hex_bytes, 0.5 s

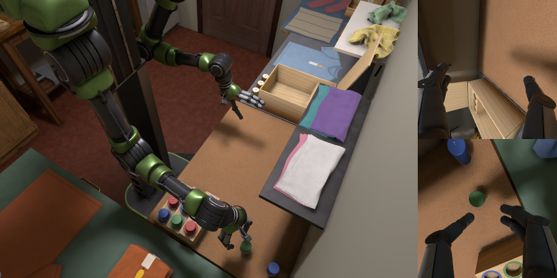R 90 990 303, 13 97 -18, -82 0 -58, 46, tips 0 -32 145, 12 31 147, -12 31 147. L 170 908 813, 72 55 -43, -47 84 28, 126, tips 0 75 145, 12 -75 147, -12 -74 147. Base. Camera 1909, 0 81 59, 100 1 0

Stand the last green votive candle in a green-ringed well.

8B972A9437EC7CC83AA21800800800800800800800800800800800800800800800000800800800800800800800800800800800800
